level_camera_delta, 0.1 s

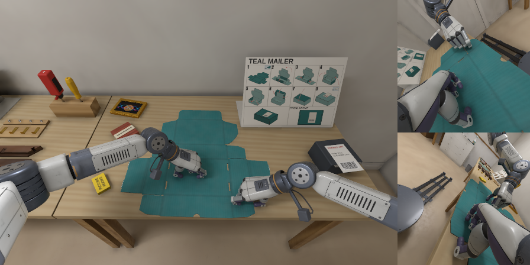R 159 652 260, -11 99 1, -99 -11 2, 27, tips 17 17 107, 17 74 108, 6 44 74, -10 40 66, -21 39 60. L -32 646 361, 0 100 1, -100 0 2, 32, tips 15 -14 113, 16 -77 114, 6 -43 73, -10 -41 65, -21 -40 58. Base. Head 0 48. Camera 652, 0 74 67, 100 0 0

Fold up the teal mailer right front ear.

R493497501499500501498t501502499i500501500m499500500r500500500l500500500 L497511500499500500507t500503502i499494502m500500499r500500500l500500500 B500500500
